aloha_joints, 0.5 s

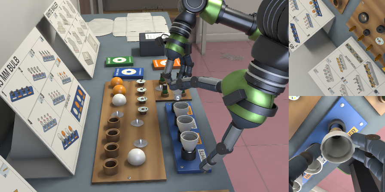R joints 7 -5 116 30 -87 129, 457 -218 109, -2 -3 -100, -67 -74 3, 37, tips 0 -28 145, 12 27 147, -12 27 146. L joints 16 -5 135 0 -110 -70, 482 248 248, 62 -45 -65, -23 69 -69, 126, tips 0 75 145, 12 -74 147, -12 -74 147. Torso joints 694. Base. Camera 574 780 581, -1 -89 -46, -100 3 -2
[0.274, -0.089, 2.359, -0.008, -1.924, -1.216, 1.00, 0.000, 0.075, 0.145, 0.012, -0.074, 0.147, -0.012, -0.074, 0.147, 0.131, -0.096, 2.023, 0.531, -1.516, 2.256, 0.30, 0.000, -0.028, 0.145, 0.012, 0.027, 0.147, -0.012, 0.027, 0.146, 0.694, 0.000, 0.000, 0.000]

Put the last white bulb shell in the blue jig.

[0.274, -0.090, 2.359, -0.008, -1.924, -1.216, 1.00, 0.000, 0.075, 0.145, 0.012, -0.074, 0.147, -0.012, -0.074, 0.147, 0.132, -0.106, 2.008, 0.528, -1.495, 2.243, 0.18, 0.000, -0.018, 0.142, 0.012, 0.017, 0.145, -0.012, 0.019, 0.145, 0.694, 0.000, 0.000, 0.000]
